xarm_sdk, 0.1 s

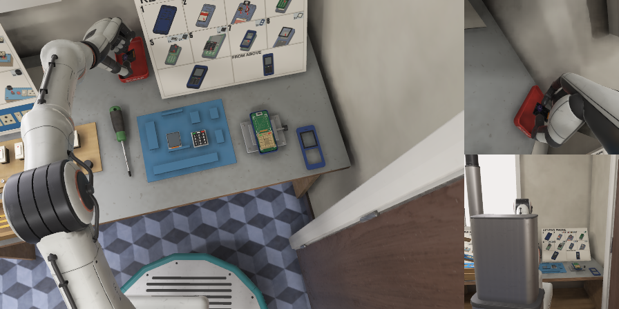R 821 127 40, 10 -46 -88, 97 22 0, 15, tips 24 41 155, 25 91 156, 9 64 89, -15 61 80, -31 59 73. Camera 230 -174 1054, 29 1 -96, 0 -100 -1
arm.set_servo_cartesian([821.3, 127.0, 39.9, -179.8, 28.1, 103.1])
arm.set_gripper_position(94)
arm.move_thumb(24.1, 41.4, 155.2)
arm.move_index(24.7, 91.3, 156.2)
arm.move_middle(8.9, 64.2, 88.9)
arm.move_ring(-14.5, 60.6, 80.2)
arm.move_little(-31.0, 59.2, 72.7)

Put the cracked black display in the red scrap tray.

arm.set_servo_cartesian([825.6, 123.6, 31.2, -179.8, 28.1, 103.1])
arm.set_gripper_position(0)
arm.move_thumb(23.9, 47.5, 153.3)
arm.move_index(25.8, 84.5, 153.3)
arm.move_middle(8.9, 64.2, 88.8)
arm.move_ring(-14.7, 60.3, 80.4)
arm.move_little(-30.2, 59.1, 73.1)
